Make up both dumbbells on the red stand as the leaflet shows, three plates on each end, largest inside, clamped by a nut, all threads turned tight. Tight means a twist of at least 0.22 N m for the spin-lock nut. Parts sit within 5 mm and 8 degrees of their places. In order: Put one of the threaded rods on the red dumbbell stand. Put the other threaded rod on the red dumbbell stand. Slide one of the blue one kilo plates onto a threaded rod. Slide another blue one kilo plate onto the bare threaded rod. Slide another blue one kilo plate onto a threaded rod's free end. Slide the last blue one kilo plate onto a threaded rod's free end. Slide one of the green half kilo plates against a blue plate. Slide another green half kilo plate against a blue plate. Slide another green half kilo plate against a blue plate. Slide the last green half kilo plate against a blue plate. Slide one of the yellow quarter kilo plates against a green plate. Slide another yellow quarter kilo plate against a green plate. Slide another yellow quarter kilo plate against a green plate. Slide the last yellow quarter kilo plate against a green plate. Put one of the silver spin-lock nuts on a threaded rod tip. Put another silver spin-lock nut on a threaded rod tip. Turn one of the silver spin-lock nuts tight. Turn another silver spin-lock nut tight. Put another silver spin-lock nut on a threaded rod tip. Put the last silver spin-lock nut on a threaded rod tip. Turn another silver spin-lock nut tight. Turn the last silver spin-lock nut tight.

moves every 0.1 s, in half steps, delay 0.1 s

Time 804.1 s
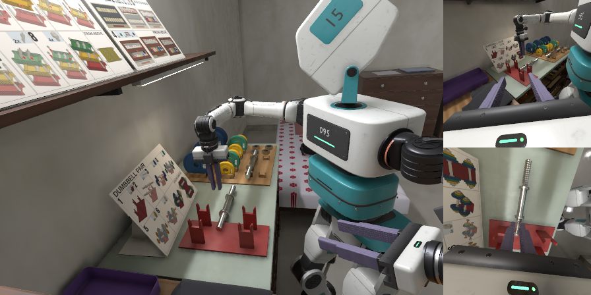C523 R478637466505600499597495477014e507575535 L545603358441530575579500562064e657574324

R520540536500500504540
R530556549503500506534
R527558547
R522554536500500502500
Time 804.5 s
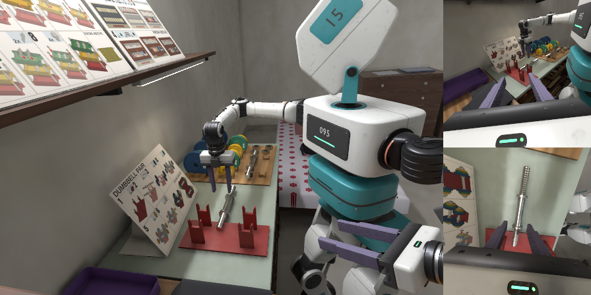C523 R483647475501600500597499477060e511578542 L545603358441530575579500562064e657574324

R515540523500500502500
R507520511
R500506504
R500502500
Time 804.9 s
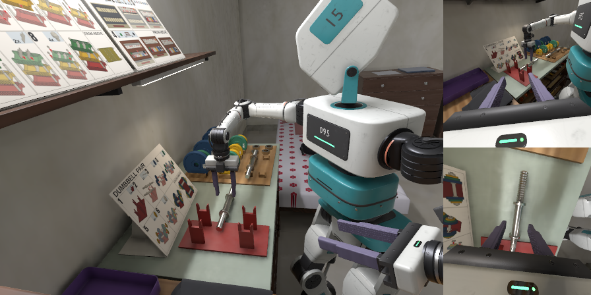C523 R486654479500600500597500476060e515581548 L545603358441530575579500562064e657574324

hold
hold
R500522500
R500548500
R500566502
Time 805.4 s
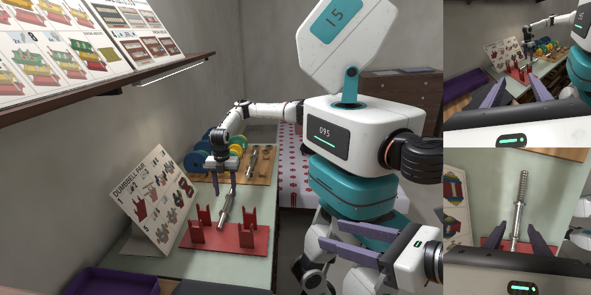C523 R486656479500600500597500477060e515582548 L545603358441530575579500562064e657574324

R500570500e497520494
R500556500e497512494
R500532500500500502500
R500514500
